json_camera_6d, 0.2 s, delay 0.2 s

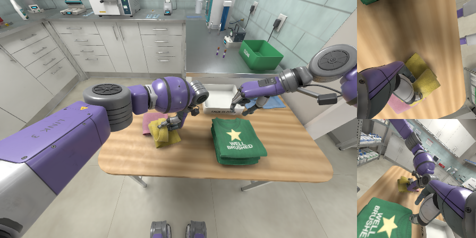R 218 -28 427, -13 59 80, -96 -29 5, 17, tips 15 25 124, 15 69 126, 7 44 74, -10 40 66. L -75 41 540, -92 37 10, -30 -53 -79, 4, tips 15 -33 124, 17 -60 126, 7 -43 71, -10 -41 64. Base. Head 0 52. Camera 1310, 0 -62 -78
{"right": {"position": [0.218, -0.028, 0.427], "rotation": [-0.262, 0.758, -0.598, -0.956, -0.289, 0.052], "gripper": 0.017, "thumb": [0.015, 0.025, 0.124], "index": [0.015, 0.069, 0.126], "middle": [0.007, 0.044, 0.074], "ring": [-0.010, 0.040, 0.066]}, "left": {"position": [-0.075, 0.041, 0.540], "rotation": [0.244, 0.762, -0.599, -0.302, -0.527, -0.794], "gripper": 0.004, "thumb": [0.015, -0.033, 0.124], "index": [0.017, -0.060, 0.126], "middle": [0.007, -0.043, 0.071], "ring": [-0.010, -0.041, 0.064]}, "base": [0.000, 0.000, 0.000], "head": [-0.002, 0.902]}

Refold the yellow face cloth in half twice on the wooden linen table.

{"right": {"position": [0.218, -0.028, 0.427], "rotation": [-0.262, 0.757, -0.598, -0.956, -0.289, 0.052], "gripper": 0.017, "thumb": [0.015, 0.024, 0.125], "index": [0.015, 0.069, 0.126], "middle": [0.007, 0.044, 0.074], "ring": [-0.010, 0.040, 0.067]}, "left": {"position": [-0.077, 0.037, 0.534], "rotation": [0.245, 0.762, -0.599, -0.301, -0.528, -0.794], "gripper": 0.015, "thumb": [0.015, -0.026, 0.124], "index": [0.014, -0.068, 0.125], "middle": [0.006, -0.044, 0.074], "ring": [-0.010, -0.041, 0.065]}, "base": [0.000, 0.000, 0.000], "head": [-0.001, 0.902]}
